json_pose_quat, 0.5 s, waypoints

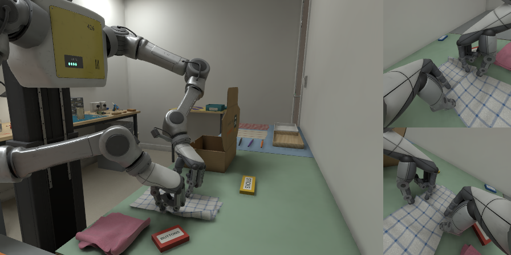R 530 -136 17, -7 25 -97, 97 26 0, 10, tips 15 29 135, 17 64 135, 7 47 80, -11 43 71. L 534 -44 17, -9 -25 -97, -95 32 0, 20, tips 13 -19 135, 17 -63 136, 6 -47 80, -11 -43 71. Base. Camera 782 -637 344, -35 92 -19, 93 36 0
{"right": {"position": [0.530, -0.136, 0.017], "rotation": [0.103, -0.603, -0.787, -0.079], "gripper": 0.010, "thumb": [0.015, 0.029, 0.135], "index": [0.017, 0.064, 0.135], "middle": [0.007, 0.047, 0.080], "ring": [-0.011, 0.043, 0.071]}, "left": {"position": [0.534, -0.044, 0.017], "rotation": [0.109, 0.577, -0.806, 0.075], "gripper": 0.020, "thumb": [0.013, -0.019, 0.135], "index": [0.017, -0.063, 0.136], "middle": [0.006, -0.047, 0.080], "ring": [-0.011, -0.043, 0.071]}, "base": [0.000, 0.000, 0.000]}

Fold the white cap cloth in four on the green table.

{"right": {"position": [0.530, -0.135, 0.015], "rotation": [0.103, -0.603, -0.787, -0.080], "gripper": 0.000, "thumb": [0.017, 0.039, 0.134], "index": [0.018, 0.055, 0.135], "middle": [0.007, 0.047, 0.081], "ring": [-0.011, 0.044, 0.071]}, "left": {"position": [0.534, -0.044, 0.015], "rotation": [0.108, 0.578, -0.806, 0.076], "gripper": 0.000, "thumb": [0.016, -0.042, 0.129], "index": [0.021, -0.038, 0.128], "middle": [0.006, -0.047, 0.079], "ring": [-0.011, -0.043, 0.070]}}
